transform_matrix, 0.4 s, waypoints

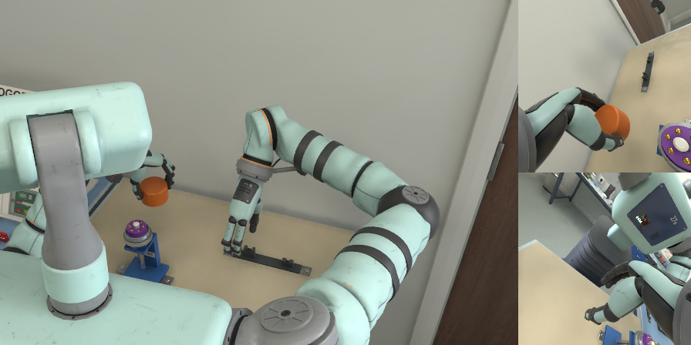R 401 -84 186, -1 2 -100, -97 24 1, 50, tips 12 8 105, 18 70 105, 3 70 106. L 506 135 166, 1 0 -100, -77 64 -1, 49, tips 13 -9 104, 18 -70 105, 3 -71 105. Base. Camera -299 -282 931, 75 19 -63, 25 -97 1
right matrix: -0.239 -0.971 -0.005 0.401 -0.971 0.239 0.024 -0.084 -0.022 0.011 -1.000 0.186; gripper: 0.050; thumb: 0.012 0.008 0.105; index: 0.018 0.070 0.105; middle: 0.003 0.070 0.106
left matrix: -0.638 -0.770 0.013 0.506 -0.770 0.639 0.003 0.135 -0.011 -0.008 -1.000 0.166; gripper: 0.049; thumb: 0.013 -0.009 0.104; index: 0.018 -0.070 0.105; middle: 0.003 -0.071 0.105
base: 0.000 0.000 0.000

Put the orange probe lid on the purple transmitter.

right matrix: -0.239 -0.971 -0.005 0.401 -0.971 0.239 0.023 -0.084 -0.021 0.010 -1.000 0.186; thumb: 0.013 0.007 0.105; middle: 0.003 0.071 0.106
left matrix: -0.280 -0.960 -0.005 0.426 -0.960 0.280 0.003 0.136 -0.001 0.006 -1.000 0.187; gripper: 0.034; thumb: 0.014 -0.031 0.100; index: 0.018 -0.056 0.104; middle: 0.004 -0.062 0.103
